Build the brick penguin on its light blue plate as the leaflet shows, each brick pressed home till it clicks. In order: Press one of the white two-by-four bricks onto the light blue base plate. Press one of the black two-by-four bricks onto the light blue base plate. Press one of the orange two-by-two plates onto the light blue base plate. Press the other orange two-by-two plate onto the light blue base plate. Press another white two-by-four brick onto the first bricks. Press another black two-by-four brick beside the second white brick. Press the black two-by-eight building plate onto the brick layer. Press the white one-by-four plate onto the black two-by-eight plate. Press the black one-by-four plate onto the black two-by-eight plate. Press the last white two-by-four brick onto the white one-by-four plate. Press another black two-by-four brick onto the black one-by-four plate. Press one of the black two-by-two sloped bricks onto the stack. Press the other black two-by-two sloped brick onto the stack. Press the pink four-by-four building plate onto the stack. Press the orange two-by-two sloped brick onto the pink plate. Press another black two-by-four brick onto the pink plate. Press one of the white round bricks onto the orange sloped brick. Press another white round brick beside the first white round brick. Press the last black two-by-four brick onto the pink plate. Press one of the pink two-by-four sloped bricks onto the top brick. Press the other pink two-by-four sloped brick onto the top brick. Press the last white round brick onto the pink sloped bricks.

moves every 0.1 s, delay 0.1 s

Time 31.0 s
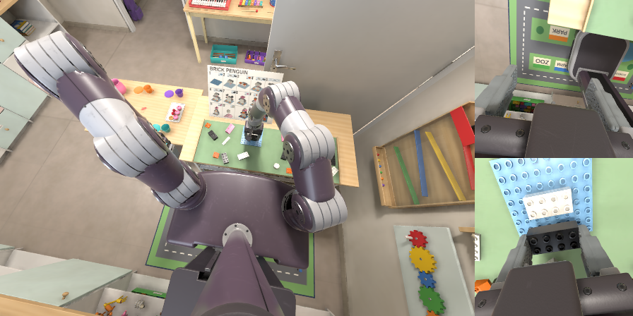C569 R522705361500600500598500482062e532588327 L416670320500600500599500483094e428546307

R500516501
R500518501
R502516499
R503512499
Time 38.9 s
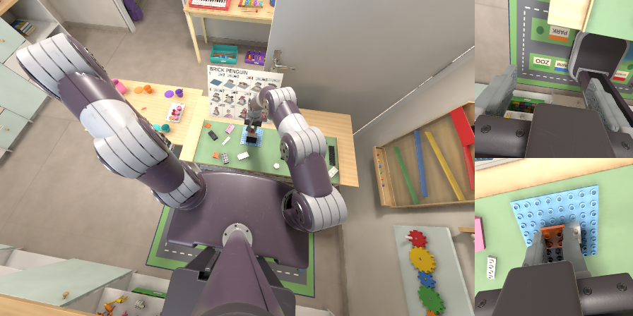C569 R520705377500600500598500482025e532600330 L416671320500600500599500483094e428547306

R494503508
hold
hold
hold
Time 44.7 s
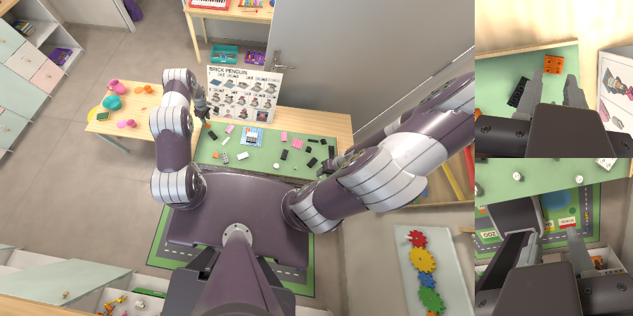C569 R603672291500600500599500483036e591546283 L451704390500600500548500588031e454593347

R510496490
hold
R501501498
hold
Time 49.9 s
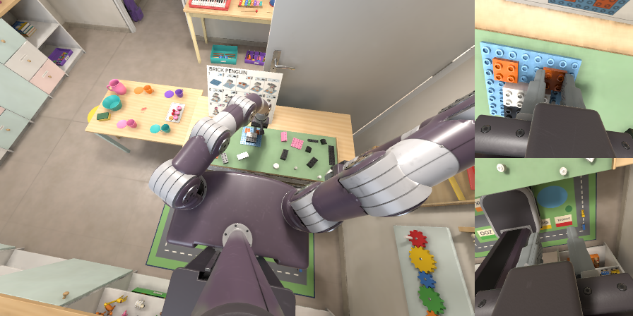C569 R606671288500600500599500484036e592546280 L531714376500600500599500483025e503609334

L501502498
L499505498
L498508498499500500500
L497512498
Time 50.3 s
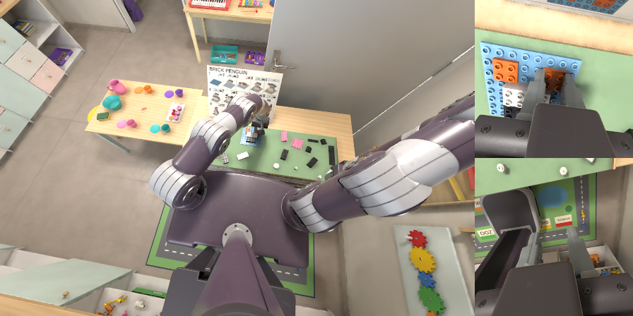C569 R606671289500600500599500483036e592546281 L531714377500600500599500483025e503611334

L497513497
hold
hold
L498507498
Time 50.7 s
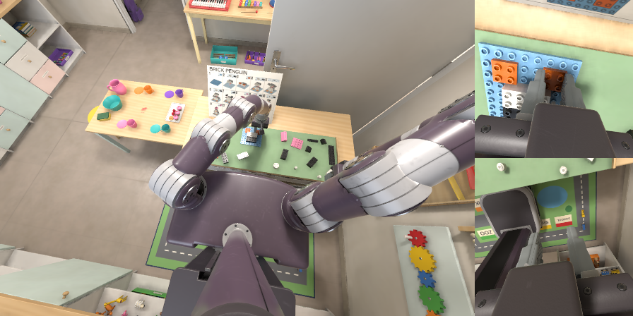C569 R606671289500600500599500484036e592546281 L531715377500600500599500483025e503611335

L498502499
L499501499500500500500
hold
hold
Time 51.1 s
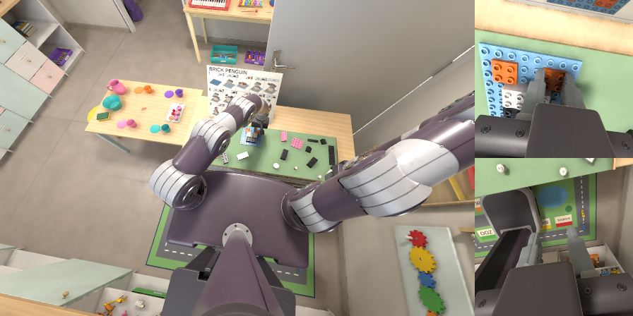C569 R606670289500600500599500484036e592546280 L531714376500600500598500483025e503610334

hold
L499501500500500500511
hold
L499501499
hold
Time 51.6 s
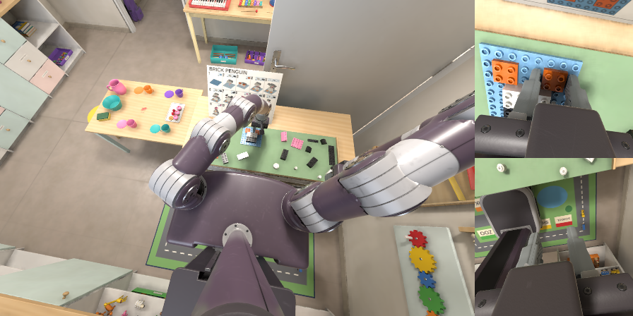C569 R606670288500600500599500484036e592546280 L531715376500600500598500483036e503611334

R499501500500501500508 L499498499
R503506503500503500500 L499490500
R510512507500507500500 L496480499
R519522513500514500500 L481474492
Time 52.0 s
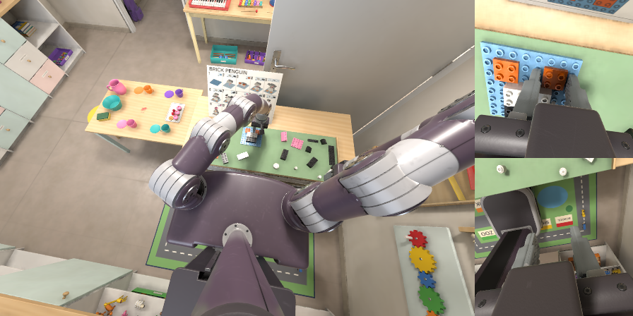C569 R607672290500600500598500480044e594548282 L531712377500600500598500483036e503606334

R527531518500519500500 L463473482
R531537522500522500500 L450476475
R533538523501524499500 L444480472
R534539524501525499500 L442483471
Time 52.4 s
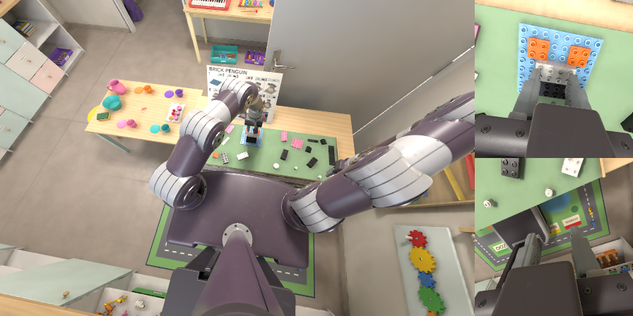C569 R618685297499600499589501454044e604563289 L516701369500600501598500483036e494585334

R533538524501524499500 L442484471
R530534521500521499500 L442484471
R525528517500516498500 L441484471
R517520512501509498500 L441484471
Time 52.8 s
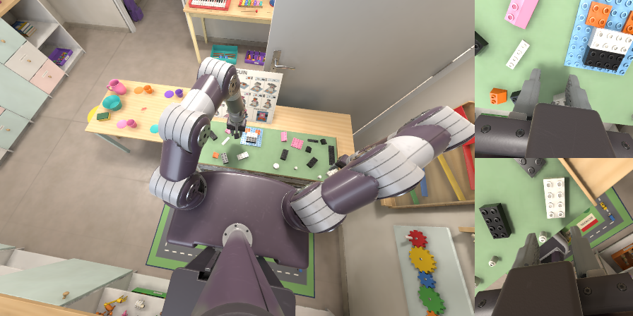C569 R632700306499600499570500429044e612579294 L492694358501600501598500483036e481571332

R510512508 L441484471
R505506504 L441484471499499500500
L441484471
L441484471
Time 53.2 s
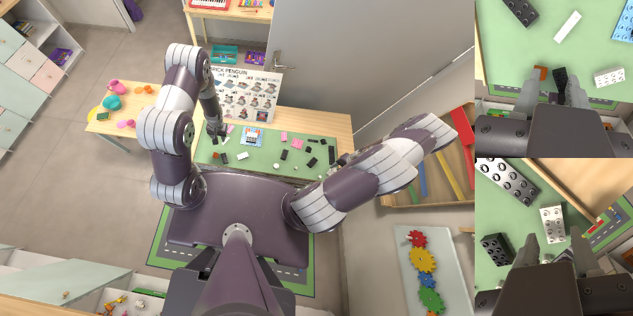C569 R636704310500600500566500425044e613583295 L469686346501600501599499484036e464561328

R499500499500500500500 L442484471499500501500
L441484471
L441485471
L441485471
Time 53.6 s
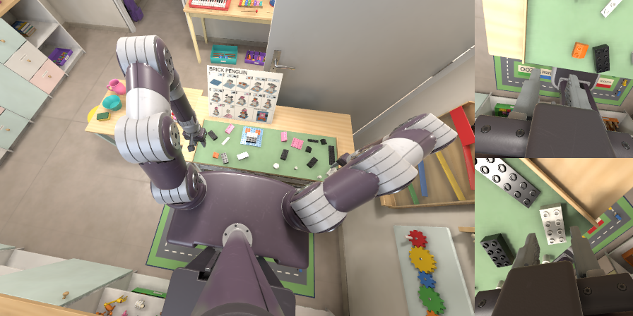C569 R636704310500600500566500425044e613583295 L442678333501600500599499483036e445553320

L443485472
L447486474
L454488477
L466491483
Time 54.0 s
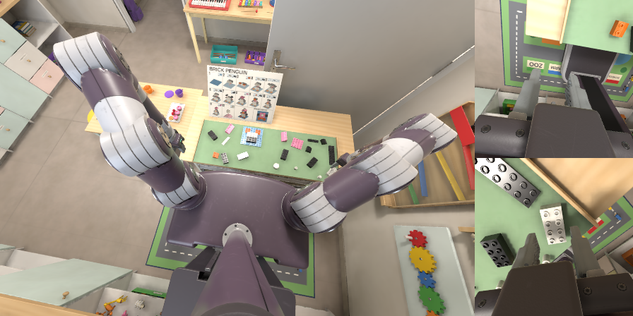C569 R636704310500600500566500425044e613583295 L424673324501600501599499484036e431548309

L478495489
L488498494
hold
hold
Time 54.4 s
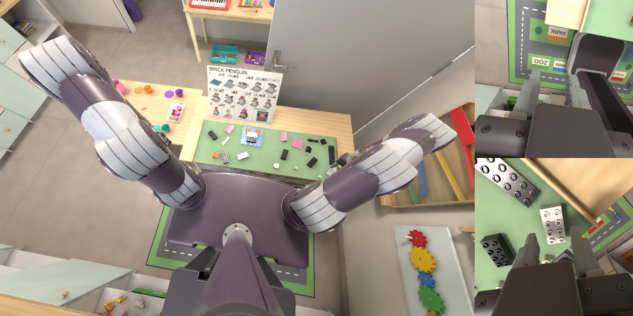C569 R636704310500600500566500425044e613583295 L416670320501600500599499484036e428547306

L499501499
hold
hold
R499500499
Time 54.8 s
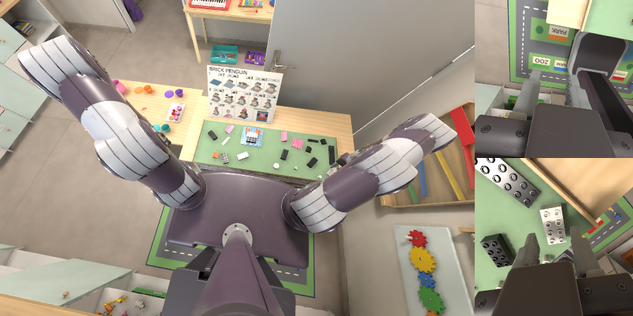C569 R636704310500600500566500425044e613583295 L416670320500600500599500484036e428547306

hold
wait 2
R499510499500500500506
R499519499
R499524499
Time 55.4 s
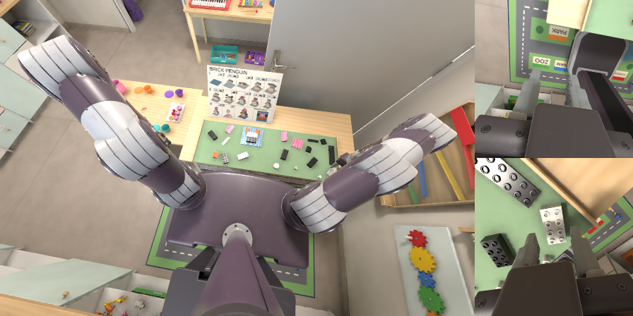C569 R636708310500600500566500425050e614587296 L416670320500600500599500484036e428547306

R499522499
R499516499
R500509499
R500504499
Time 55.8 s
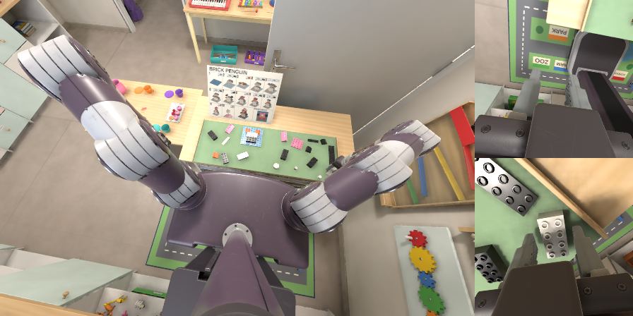C569 R636715309500600500566500425050e615593296 L416670320500600500599500484036e428547306

hold
hold
R499501499500500500460
R499501499500500500460
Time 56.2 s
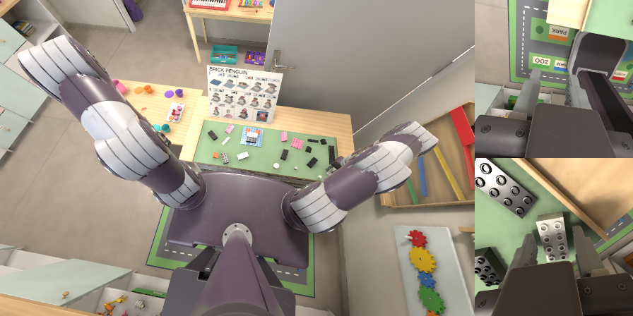C569 R636715309500600500566500425039e615593296 L416670320500600500599500484036e428547306

R499501499500500500461
hold
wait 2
R499489500500501500500
R494479502500503500500
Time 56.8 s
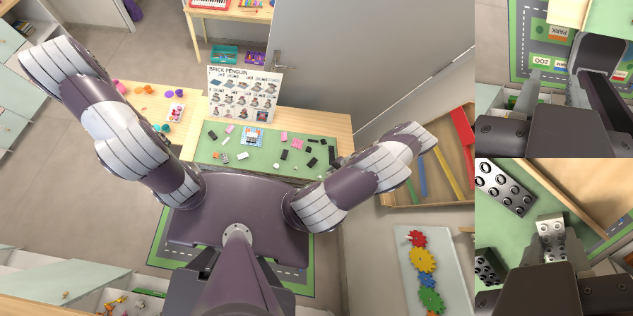C569 R636714309500600500566500425030e614592296 L416670320500600500599500484036e428547306

R476477512500507500500
R456482522500511500500
R444489529500513500500
R440496530500514501500
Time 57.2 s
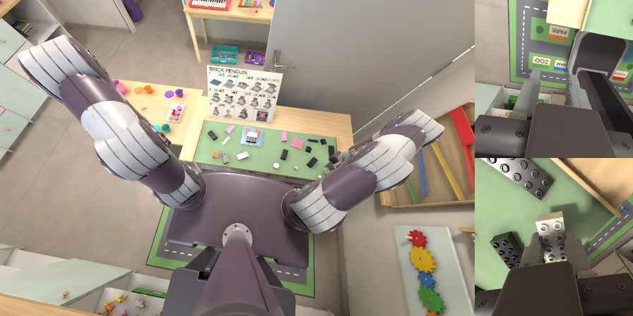C569 R624706316501600500557500418031e605582304 L416670320500600500599500484036e428547306

R439499531500514501500
R439500531501514501500
R439500532501514500500
R439500531500514501500
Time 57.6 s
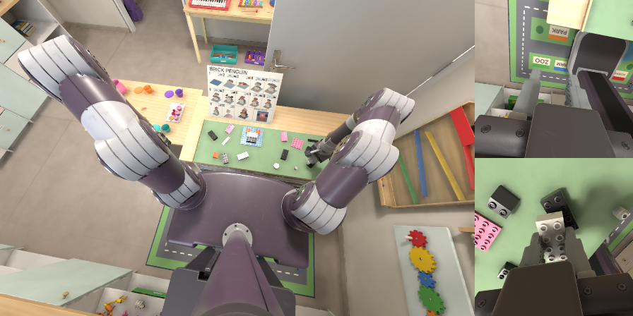C569 R596705331501600500537500407031e587581317 L416670320500600500599500484036e429547306

R439499532500514501500
R439499532501514501500
R438500532501514501500
R438500532501514501500
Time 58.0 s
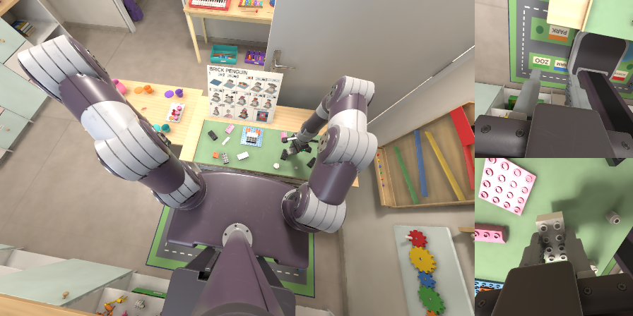C569 R574705343501600500520500402031e566581325 L416670320500600500599500484036e429547305

R440500532501514501500
R439500532500514501500
R439500532500514501500
R439500531501514501500
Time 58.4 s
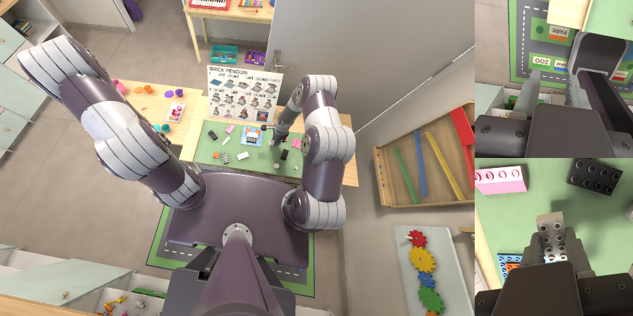C569 R549704356501600499500499400030e547584329 L416670320500600500599500484036e429547305

R444500529501513501500
R451500526501511501500
R464502519501507501500
R478503512
